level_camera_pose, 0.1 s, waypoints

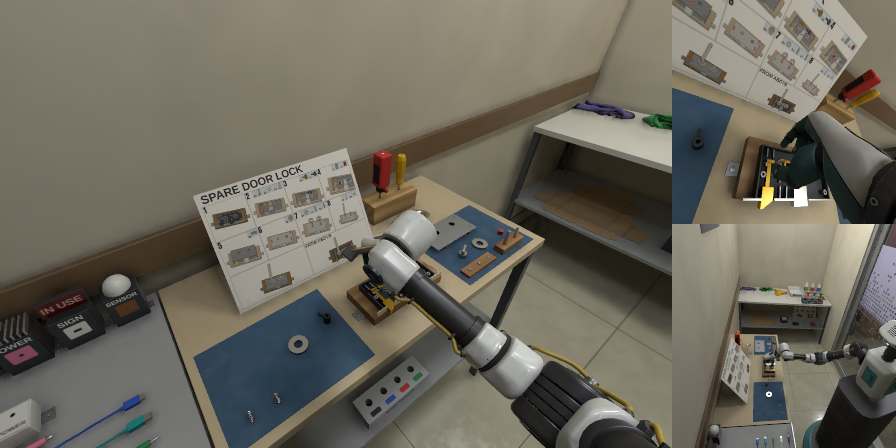R 69 557 528, -2 100 0, -30 -1 95, 15, tips 15 26 124, 15 68 125, 6 43 74, -10 40 66, -21 40 59. Base. Camera 1452, -2 61 79, 100 3 0
R517639382498600500470499595015t500500500i500500500m500500500r500500500l500500500 B500500500

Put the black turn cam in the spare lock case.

R503643374499600500521500598014t500501500m500500499r500500499
